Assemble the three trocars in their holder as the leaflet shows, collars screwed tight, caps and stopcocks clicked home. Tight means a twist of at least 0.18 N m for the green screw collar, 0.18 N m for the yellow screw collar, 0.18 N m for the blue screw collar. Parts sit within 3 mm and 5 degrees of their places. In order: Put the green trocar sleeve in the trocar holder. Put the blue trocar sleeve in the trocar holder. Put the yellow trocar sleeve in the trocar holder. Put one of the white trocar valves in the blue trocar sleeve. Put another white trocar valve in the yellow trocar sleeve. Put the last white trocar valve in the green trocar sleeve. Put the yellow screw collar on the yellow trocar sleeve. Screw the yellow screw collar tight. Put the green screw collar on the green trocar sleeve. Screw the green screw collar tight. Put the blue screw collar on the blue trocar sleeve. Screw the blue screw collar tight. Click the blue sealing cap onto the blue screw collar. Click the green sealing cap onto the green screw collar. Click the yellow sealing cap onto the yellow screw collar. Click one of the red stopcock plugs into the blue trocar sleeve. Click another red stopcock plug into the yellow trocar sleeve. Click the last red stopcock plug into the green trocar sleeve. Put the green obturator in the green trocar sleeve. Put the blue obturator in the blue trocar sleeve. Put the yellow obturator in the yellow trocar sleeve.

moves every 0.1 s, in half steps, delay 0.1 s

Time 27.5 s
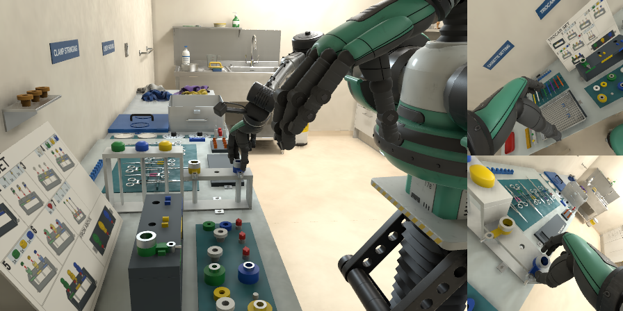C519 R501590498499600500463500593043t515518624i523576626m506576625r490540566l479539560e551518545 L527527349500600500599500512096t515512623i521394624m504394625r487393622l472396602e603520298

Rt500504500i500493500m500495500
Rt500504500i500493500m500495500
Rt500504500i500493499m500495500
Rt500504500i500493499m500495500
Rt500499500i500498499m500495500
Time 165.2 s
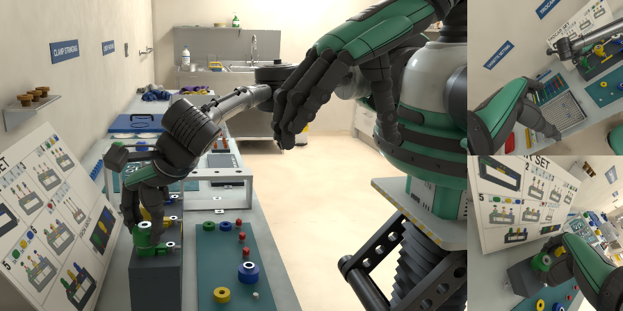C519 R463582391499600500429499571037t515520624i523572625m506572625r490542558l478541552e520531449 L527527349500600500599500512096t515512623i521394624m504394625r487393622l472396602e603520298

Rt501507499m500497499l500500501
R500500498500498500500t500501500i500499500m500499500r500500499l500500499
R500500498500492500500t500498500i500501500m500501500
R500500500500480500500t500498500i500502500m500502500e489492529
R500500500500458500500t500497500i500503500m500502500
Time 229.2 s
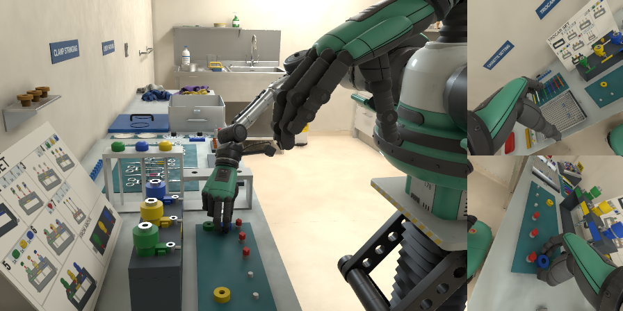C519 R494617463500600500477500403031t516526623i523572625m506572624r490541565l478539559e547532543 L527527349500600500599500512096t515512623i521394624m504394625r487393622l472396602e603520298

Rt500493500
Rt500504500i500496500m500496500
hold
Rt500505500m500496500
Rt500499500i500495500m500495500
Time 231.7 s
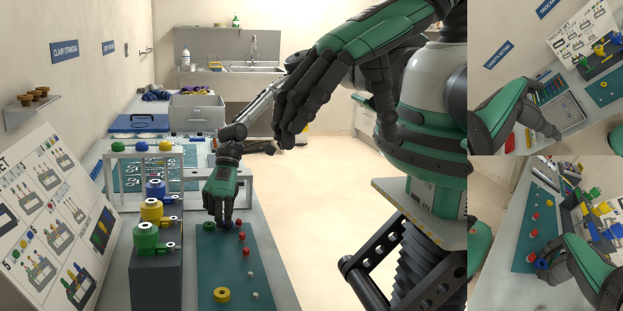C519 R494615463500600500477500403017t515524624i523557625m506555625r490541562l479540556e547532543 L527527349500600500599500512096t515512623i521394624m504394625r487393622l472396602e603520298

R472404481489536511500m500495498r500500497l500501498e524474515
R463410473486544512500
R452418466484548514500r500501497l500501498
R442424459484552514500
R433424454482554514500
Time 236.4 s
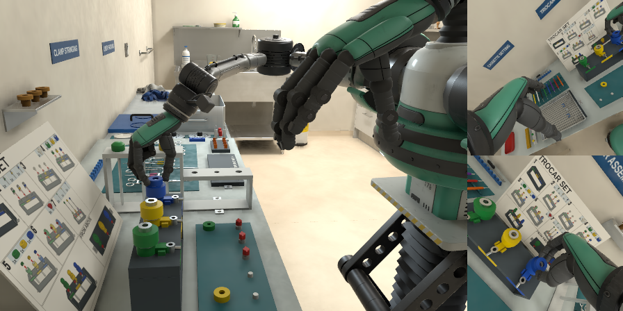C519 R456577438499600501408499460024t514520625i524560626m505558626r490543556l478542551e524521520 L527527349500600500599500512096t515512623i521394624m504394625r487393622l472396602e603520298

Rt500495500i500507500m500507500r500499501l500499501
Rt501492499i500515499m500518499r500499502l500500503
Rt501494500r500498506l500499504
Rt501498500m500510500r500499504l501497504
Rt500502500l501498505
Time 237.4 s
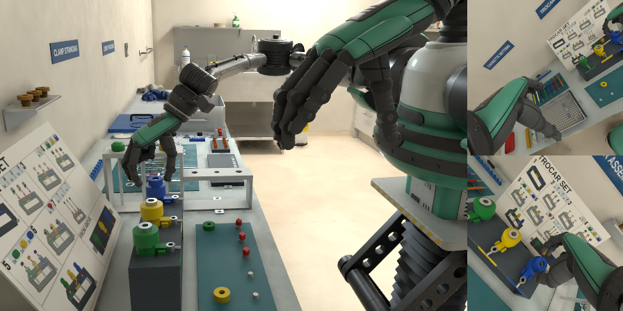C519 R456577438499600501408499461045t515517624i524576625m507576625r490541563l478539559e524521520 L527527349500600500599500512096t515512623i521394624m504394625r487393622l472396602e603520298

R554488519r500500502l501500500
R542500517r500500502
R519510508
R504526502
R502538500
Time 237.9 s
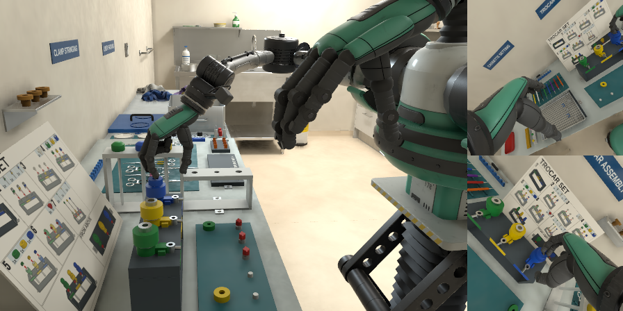C519 R464574441498600501408499461045t515517624i524576625m507576625r490541566l479539559e528520526 L527527349500600500599500512096t515512623i521394624m504394625r487393622l472396602e603520298

R504550502
R506560503i500502501
R505560505m500503502
Ri500503503
Ri500503503m500503503
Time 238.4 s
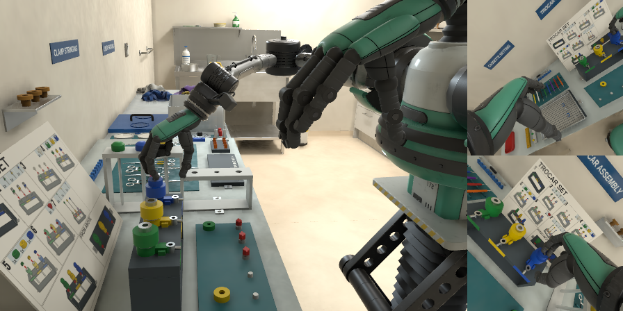C519 R464576441493600498408493461043t515517624i523575624m506575623r490541566l479539559e528522527 L528526349499600500599501512096t515512623i521394624m504394625r487393622l472396602e603520298

hold
R492504499500500498500i501505503m501505503 L490502499
Rm501505503
hold
R498508500i500499499m500501500
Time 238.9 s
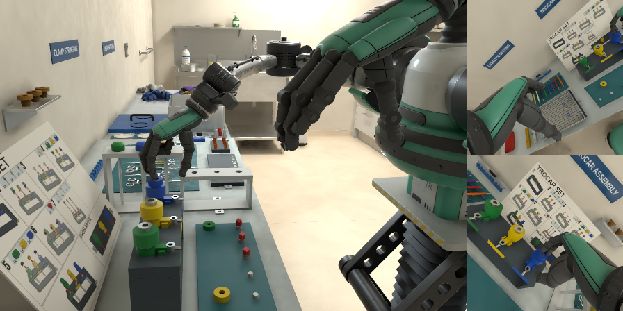C519 R463575441491600496408490461046t515517624i524579627m506578626r490541566l479539559e529523528 L527527349500600500599500512096t515512623i521394624m504394625r487393622l472396602e604520298

Rm500501500
Ri500499498
hold
R506530503503500490500i500498499
R513558508506500483500
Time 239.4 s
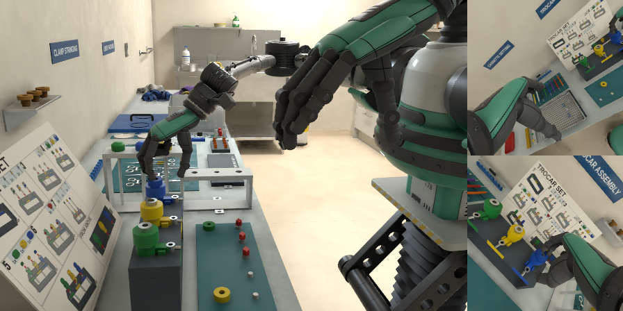C519 R463575441492600497408491461046t515517624i524577625m506578625r490541566l479539559e529523527 L527527349500600500599500512096t515512623i521394624m504394625r487393622l472396602e603520298

R517566510506500481500m500500501
Ri500498501
R492504501500500500500t500498500i500498501m501498502
R490504501500500498500i500496502
Ri500496501m501497502
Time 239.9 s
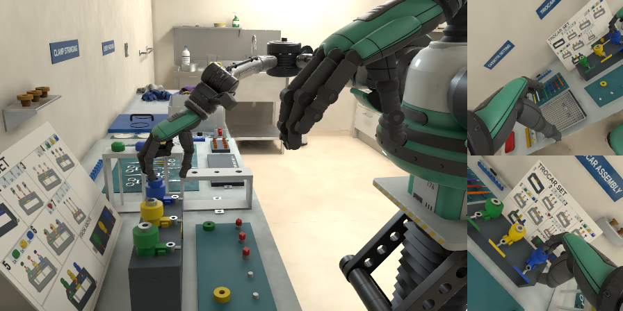C519 R464576441492600497408491461050t515517624i524581625m506581625r490541566l479539559e529523528 L528527349499600500599501512096t515512623i521394624m504394625r487393622l472396602e604520298

Ri500499500m500499501
Ri500501500m499501501
R502504500t500502500i500499500m499499500
R500488500t500504500i500497500m500496500
R502474502t500509499i500494499m500494499r500500498l500500498
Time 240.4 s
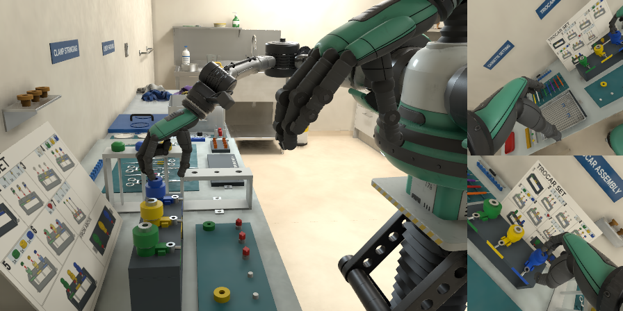C519 R463575441493600497408492461048t515515624i524578626m506579626r490541566l479539559e529523527 L527527349500600500599500512096t515512623i521394624m504394625r487393622l472396602e603520298

R516478516t500510499i499494499m500493499r500500497
R536500537502498498500t500498500i500502500m500501500r500500501l500500501
R559528559502496496500r500500502
R574552571503496494500e567512562
R574574573503496492500i500501500
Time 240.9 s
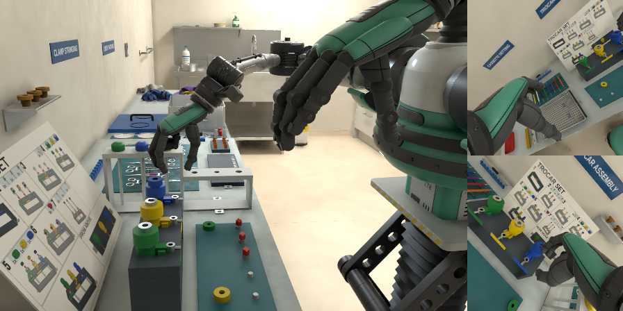C519 R469574447495600498409494460040t515520624i524575625m506575625r490540566l479539559e535523534 L527527349500600500599500512096t515512623i521394624m504394625r487393622l472396602e603520298

R565588564503494492500
R551608548503494492500
R533614530503496494500
R516598514502496496500
R507572505
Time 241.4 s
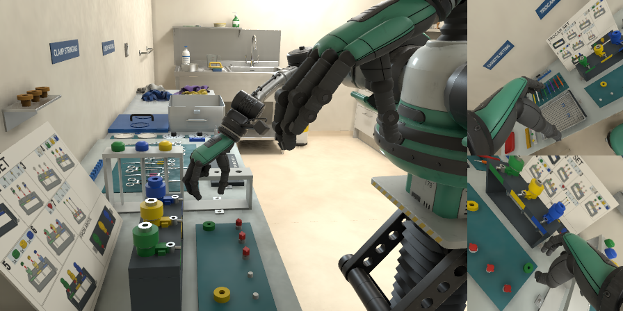C519 R484598462500600500410500456044t515517624i524576625m506576625r490541566l479539560e548529544 L527527349500600500599500512096t515512623i521394624m504394625r487393622l472396602e604520298

R502538502500500498500
hold
R500500500500500500500
hold
R500502500
R496518498498500502500
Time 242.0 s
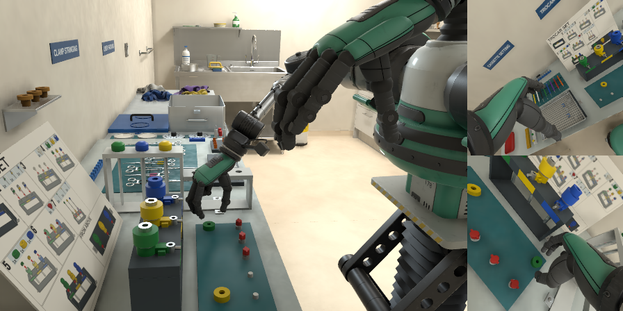C519 R485608462502600501411502455044t515517624i524576625m506576625r490541566l479539560e547532543 L527527349500600500599500512096t515512623i521394624m504394625r487393622l472396602e604520298

R492534497498500504500e489508493
R492542497e485510490
R494538499e489510493
R498524498
hold
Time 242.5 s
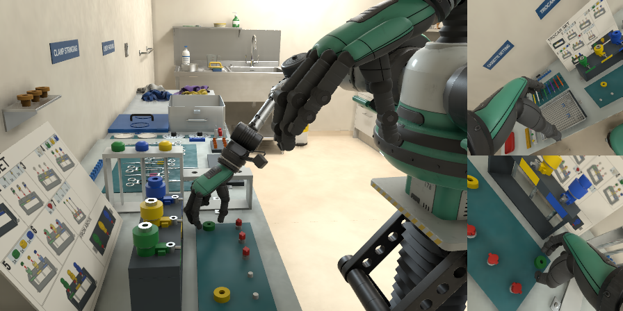C519 R484615462500600500411500455044t515517624i524576625m506576625r490541566l479539560e545534542 L527527349500600500599500512096t515512623i521394624m504394625r487393622l472396602e603520298

hold
hold
Rt500503500i500497500m500497500
Rt500505500i500495500m500495500
Rt500505500m500495500
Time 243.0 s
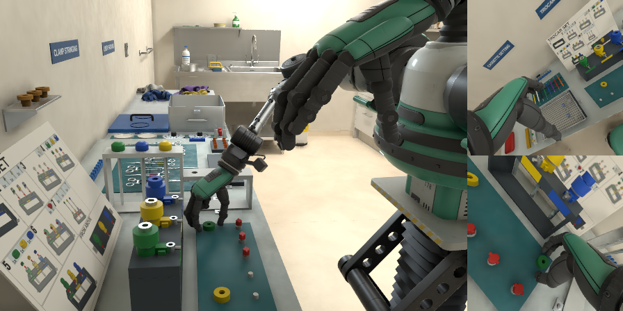C519 R484617462500600500411500455042t515519624i524575625m506575625r490541566l479539560e545535541 L527527349500600500599500512096t515512623i521394624m504394625r487393622l472396602e604520298

Rt500504500i500495500m500495500
Rt500504500i500495500m500495500
Rt500504500i500495500m500495500
Rt500504500i500495500m500495500
R500500500t500505500i500495500m500495500
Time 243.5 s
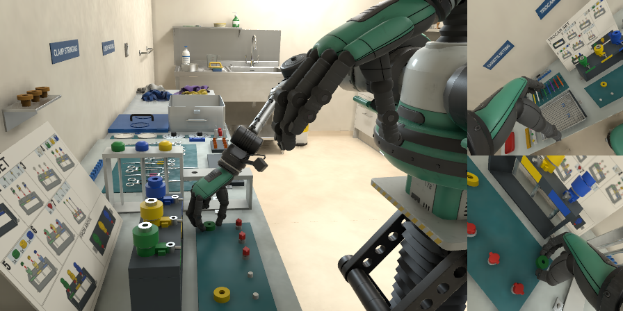C519 R484616462500600500411500455029t515523624i524567625m506567625r490541566l479539560e545535541 L527527349500600500599500512096t515512623i521394624m504394625r487393622l472396602e604520298

Rt500505500i500495500m500495500
Rt500501500i500495500m500495500
Rt500505499i500499499m500498499l500500499
Rt501510498i499497499m500497498r500500498l500500498
Rt501516496i499496498m500496497r500500497l501500497
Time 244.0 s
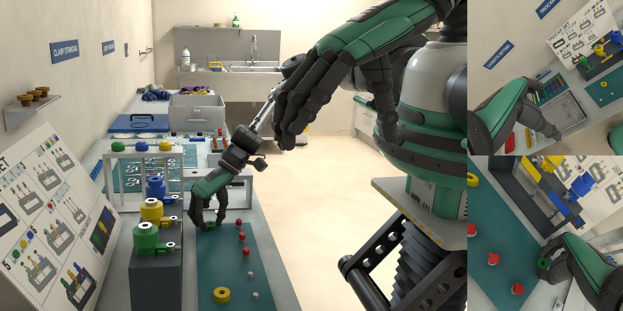C519 R484616462500600500411500455024t515524625i524563625m506563626r490541566l478539560e545535541 L527527349500600500599500512096t515512623i521394624m504394625r487393622l472396602e604520298

hold
R500498500i499493498m500494498r500500497l501501497
R500488500r500500497
R500472500500500502500m499493498l500500498
R507448495498500504500r500500497l500500498
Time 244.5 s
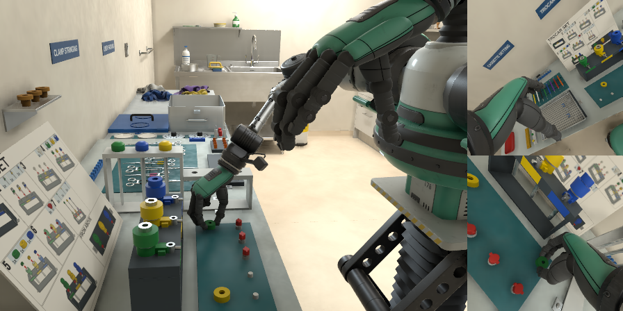C519 R484615462500600500411500455019t515528624i523562625m507562625r490541561l479540555e545534541 L527527349500600500599500512096t515512623i521394624m504394625r487393622l472396602e604520298

R514428486497502508500
R512414465497502510500m500495498r500501497l500501498
R503408442497502512500
R491414420494504513500e455482472
R481426409492504515500r500501498l500501498
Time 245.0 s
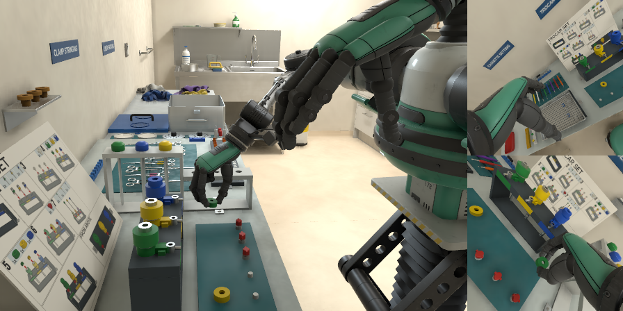C519 R486595453492600497410491456019t515528624i523562625m506562625r490541558l478541553e546531543 L527527349500600500599500512096t515512623i521394624m504394625r487393622l472396602e604520298

R476438400494504515500
R472446398494504515500
R468452394494504515500
R466458393494502513500e432498411
R465462391494502513500e438494408
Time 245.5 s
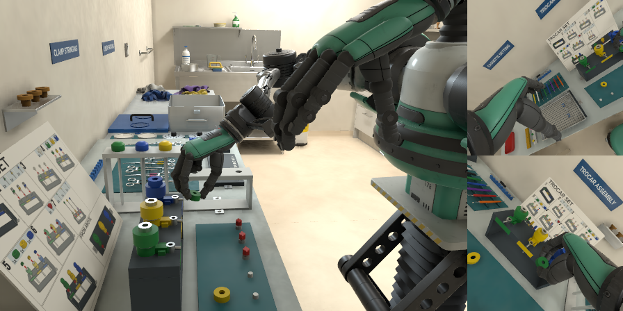C519 R478581427479597492411477460019t515528624i523562625m506562625r490542556l478542551e529530527 L527527349500600500599500512096t515512623i521394624m504394625r487393622l472396602e604520298

R464462393494504515500e447496405
R466464393492504517500e456500400
R468466395492504517500e465502405
R469472408494502513500e474500410
R475482424
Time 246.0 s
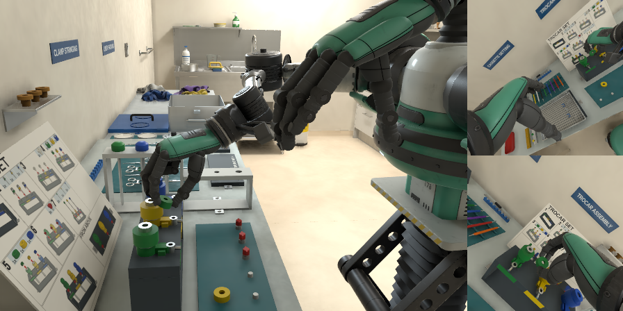C519 R469572400466593488414464465019t515528624i523562625m506562625r490542556l478542551e516529502 L527527349500600500599500512096t515512623i521394624m504394625r487393622l472396602e603520298

R483502456
R492520481
R498518498
R500508502
hold
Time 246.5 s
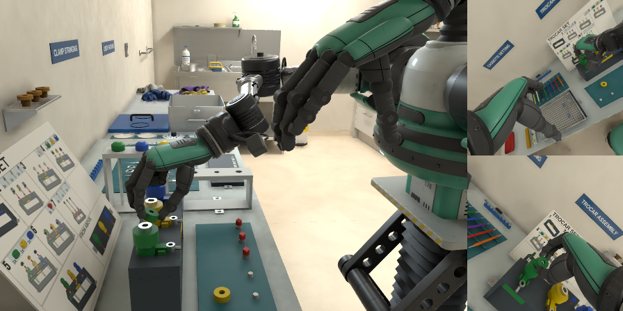C519 R466573391465593487414463465019t515528624i523562625m506562625r490542556l478542551e514530491 L527527349500600500599500512096t515512623i521394624m504394625r487393622l472396602e604520298

hold
R498506502500500502500
R498512502500498502500
R498514502
R498510500t501509498i500495499m500496499r499501499
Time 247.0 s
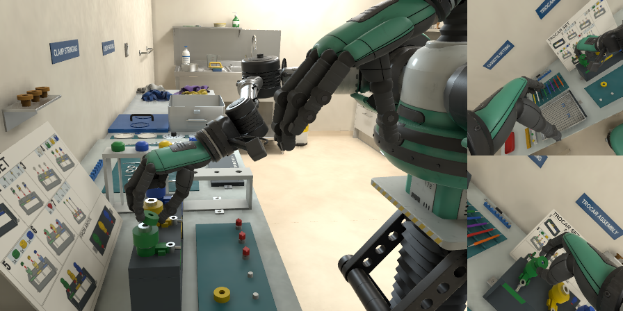C519 R465575392464592487415462464021t515526624i524563625m506562625r490542556l478542551e514531492 L527527349500600500599500512096t515512623i521394624m504394625r487393622l472396602e604520298

R494506497500500496500
R491504495503500490500
R489502495508500481500
R488502497513500471500
R488502497514500465500e494476465
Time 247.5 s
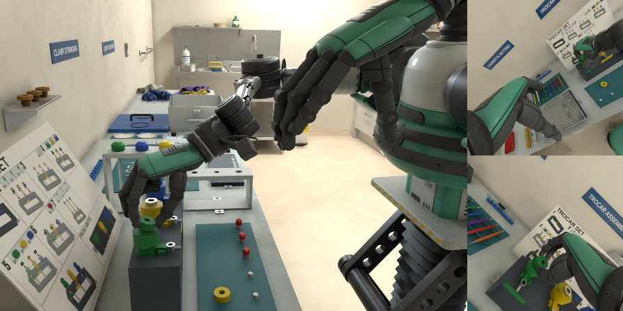C519 R464577391473596491412471463022t515526624i525563626m506563626r490543556l478542551e513531490 L527527349500600500599500512096t515512623i521394624m504394625r487393622l472396602e604520298

R490502497514500463500
R494504497511500471500
R498504498509500479500
R500504500505500489500
hold
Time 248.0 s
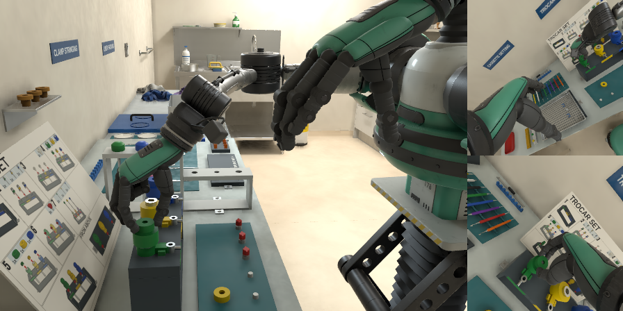C519 R463577391498600501408498461022t515526624i525563626m506563626r490543556l478542551e513528482 L527527349500600500599500512096t515512623i521394624m504394625r487393622l472396602e604520298

Rt501511498i498494498m500494498
Rt502513497i498493497m500494497
Rt501510498i499494498m500495498
Rt500503500i500498500m500498500
Rt500499500i501501501m500501501
Rt500499500i500501500m500502500
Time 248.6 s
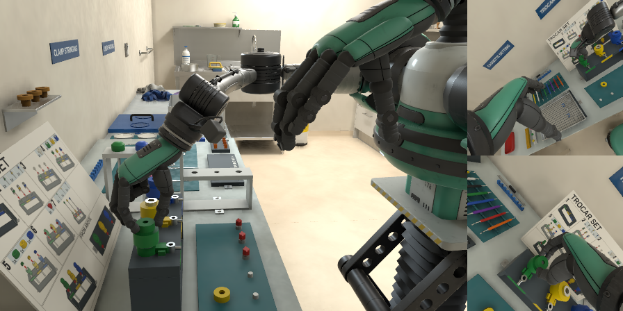C519 R463577391498600501408499461024t515525625i524564626m507564626r490543555l478542551e513528482 L527527349500600500599500512096t515512623i521394624m504394625r487393622l472396602e604520298

Rt500498500i500502500m500502500
Rt500498500i500503500m500502500
Rt500495500i500507500m500507500r500499501l500499501
Rt500491500i500511500m500511500r500499502
R500498500t500494499m500509499r500500505l501498505
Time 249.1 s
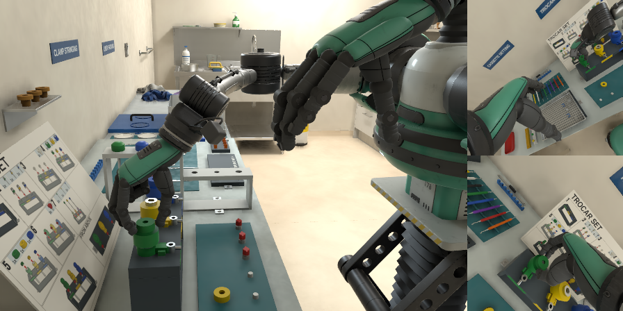C519 R463578391498600501408499461033t515521625i525569626m507569626r490542556l478541551e513528482 L527527349500600500599500512096t515512623i521394624m504394625r487393622l472396602e604520298

Rt500497500i499505500r500499504l501499504
Rr500499507l501498504
Rt500501500l501498503
R500496500r500499505l501499503
R502484502r500500502
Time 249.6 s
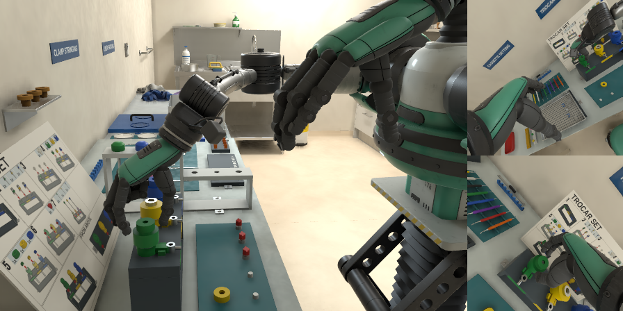C519 R463578391498600501408499461045t515517624i524576626m507576625r490540564l479538557e513528482 L527527349500600500599500512096t515512623i521394624m504394625r487393622l472396602e604520298

R509474505
R529478513l500501501
R544490519
R535500514
R515510506e501498510
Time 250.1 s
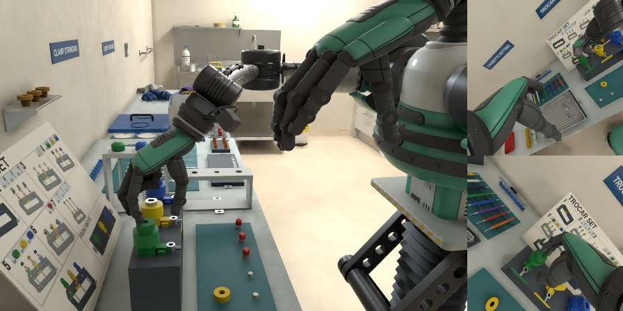C519 R469574394498600501408499461044t515518624i524576626m507576625r490540566l479539559e513526486 L527527349500600500599500512096t515512623i521394624m504394625r487393622l472396602e604520298

R502522502e500502500
R502534500
R504546502
R505556505i500501500m500501501
R505556505i501501500
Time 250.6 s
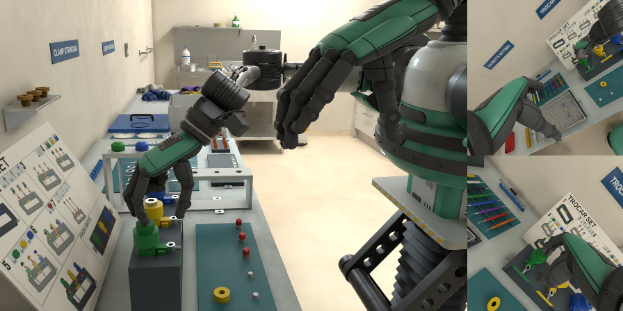C519 R470575394495600499408495462044t515518624i523576625m506576625r490540566l479539559e513527487 L528527349499600500599500512096t515512623i521394624m504394625r487393622l472396602e604520298

hold
R502554502m500500502
Ri501499502
hold
R504558502m500501503
R504562502
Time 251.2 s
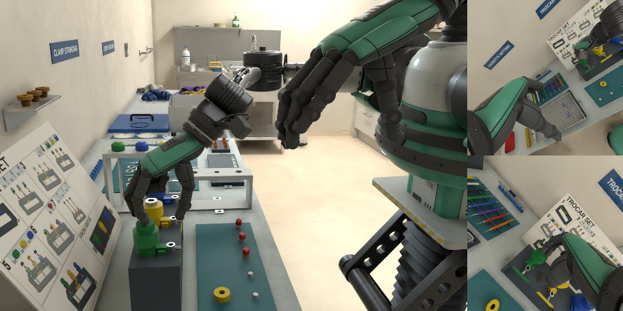C519 R470576394492600497408492462043t515518624i523576624m506576624r490540566l479539559e513527488 L528527349499600500599501512096t515512623i521394624m504394625r487393622l472396602e604520298

Ri502501502
Rm500502503
hold
hold
R504542502i502502502m500502503
R504522502m500503503
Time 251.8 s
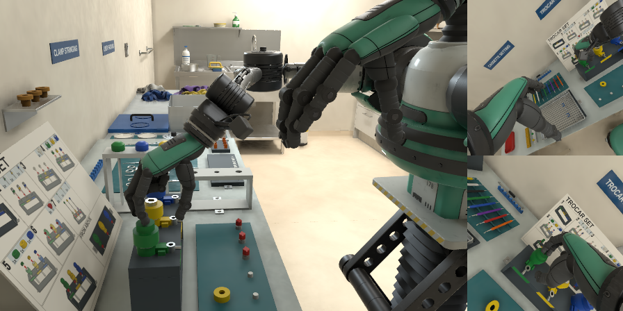C519 R470576394492600497408491462043t515518624i523576625m506576625r490540566l479539559e513528488 L528526350499600500599501512096t515512623i521394624m504394625r487393622l472396602e604520298

R502502500
R504488500
R526484505e501482506
R553486510500498496500i499499499m500499499e502484516
R583504516500496498500m500498498e503496525
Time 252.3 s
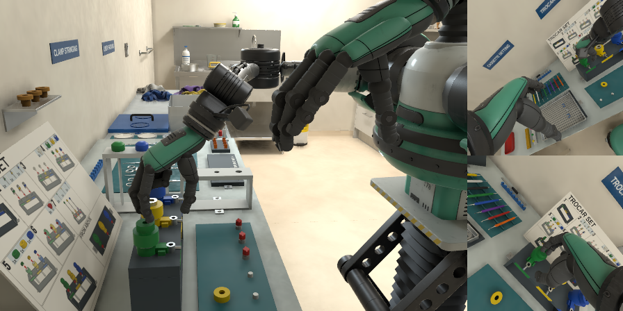C519 R473573395498600501408498461046t515518624i525578627m506579628r490540566l479539559e513526488 L526527349500600500599500512096t515512623i521394624m504394625r487393622l472396602e604520298

R595530517500496498500i499499499e503512527
R583566514500494498500e503530523
R563598510498494496500e504546515
R539620507498494496500e507558509
R522626505500494498500e508558501
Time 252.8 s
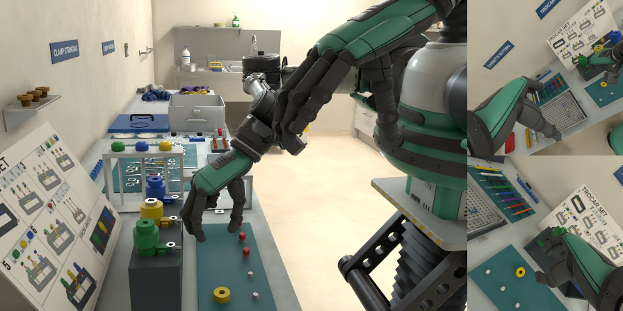C519 R493587398499600500410499457044t515518624i524576626m506577626r490540566l479539559e514530494 L527527349500600500599500512096t515512623i521394624m504394625r487393622l472396602e603520298

R510606503500496500500e506548497
R506576501
R502540500
hold
hold
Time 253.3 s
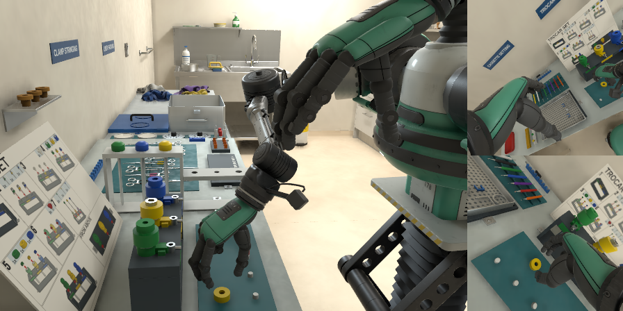C519 R495608398500600500411499455044t515518624i524576626m506577626r490540566l479539559e515541494 L527527349500600500599500512096t515512623i521394624m504394625r487393622l472396602e603520298

hold
R500518500500498500500
R500538500
R500546502
R500540502498500500500
R500524500
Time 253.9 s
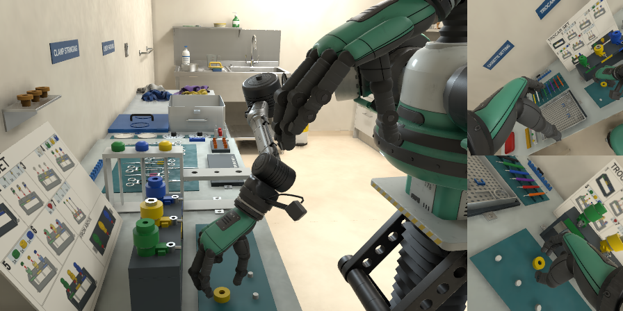C519 R495613399500600500411500455044t515518624i524576626m506577626r490540566l479539559e516544493 L527527349500600500599500512096t515512623i521394624m504394625r487393622l472396602e603520298

R500510500
R500500500
hold
Rt500502501i500496500m500497500
Rt500504500i500494500m500495500
Rt500505500i500494500m500495500
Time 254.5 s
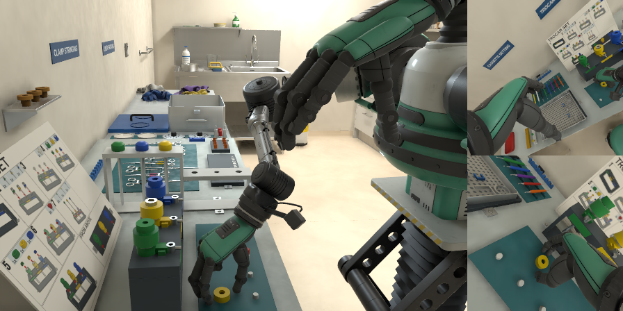C519 R495617399500600499411499455043t515518624i524576626m506576625r490540566l479539559e517546493 L527527349500600500599500512096t515512623i521394624m504394625r487393622l472396602e603520298

Rt500506500i500494500m500495500
Rt500505500i500494500m500495500
Rt500505500i500493500m500495500
Rt500506500i500493500m500495500
Rt500506500i500493500m500495500
